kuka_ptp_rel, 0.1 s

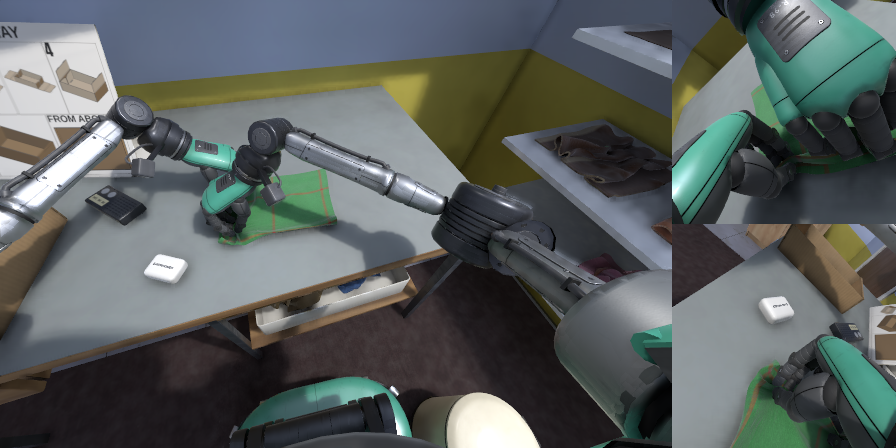R joints 71 13 -66 79 82 -68 -42, 495 110 796, 0 3 -100, -10 99 3, 0, tips 16 42 123, 21 55 125, 4 56 125, -13 52 122, -28 54 109. L joints 71 32 -56 67 94 -73 -62, 602 113 795, 1 -5 -100, -9 99 -5, 0, tips 17 -42 122, 21 -57 125, 4 -56 124, -13 -52 121, -28 -53 109. Torso joints 182. Base. Head -12 42. Camera 167 -17 1220, 58 -15 -80, -20 -98 4

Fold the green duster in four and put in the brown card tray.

R: PTP_REL {A1 0.09, A2 0.05, A3 0.07, A4 0.18, A5 0.02, A6 -0.12, A7 0.16}
R: SET_index({index_x 0.2, index_y -1.4, index_z -0.6})
L: PTP_REL {A1 0.10, A2 0.05, A3 -0.07, A4 0.32, A5 -0.22, A6 -0.03, A7 0.34}
